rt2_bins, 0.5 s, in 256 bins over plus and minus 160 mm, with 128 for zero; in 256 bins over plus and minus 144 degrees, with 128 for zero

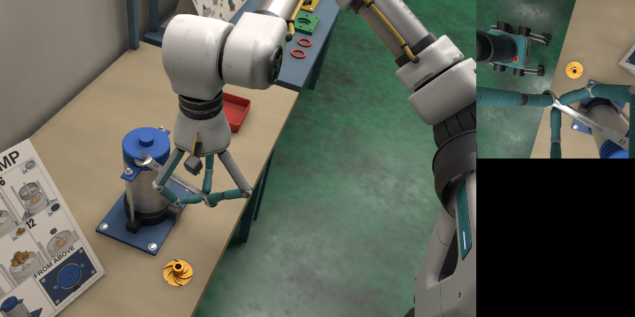R 444 -8 989, -12 4 -99, 94 -30 -13, 10, tips 0 -10 166, 11 6 166, -11 6 166. Base. Camera 328 430 1573, 12 -69 -71, -95 -29 12

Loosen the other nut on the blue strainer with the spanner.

0 124 55 137 128 128 127 255 128 127 129 130 128 129 127 128 129 128 128 128
